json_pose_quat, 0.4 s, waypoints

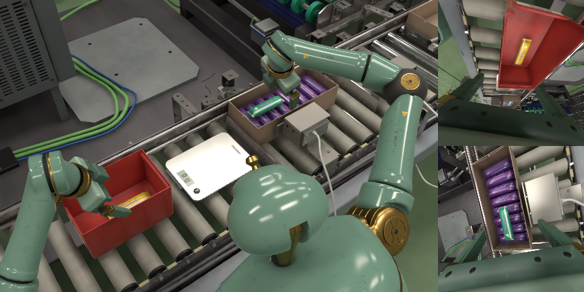R 610 -382 176, 25 -29 -92, -97 1 -26, 110. L 558 155 187, 14 -51 -85, 99 -1 17, 110. Camera -85 308 1031, 54 -38 -75, -58 -82 -1
{"right": {"position": [0.610, -0.382, 0.176], "rotation": [0.012, 0.678, -0.709, 0.194], "gripper": 0.110}, "left": {"position": [0.558, 0.155, 0.187], "rotation": [0.246, 0.697, 0.661, -0.130], "gripper": 0.110}}

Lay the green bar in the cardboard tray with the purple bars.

{"right": {"position": [0.595, -0.381, 0.188], "rotation": [0.014, 0.677, -0.710, 0.194]}, "left": {"position": [0.558, 0.155, 0.188], "rotation": [0.246, 0.698, 0.659, -0.131]}}
